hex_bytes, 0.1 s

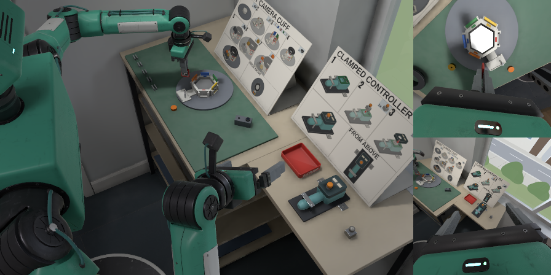R 60 709 525, 54 48 69, 83 -42 -36, 110. L -127 1052 1236, 0 100 0, -28 0 -96, 4. Base. Camera 2023, -3 76 65, 100 4 0

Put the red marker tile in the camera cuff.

8008008008008008000008EF87882681180A740FFF800800800
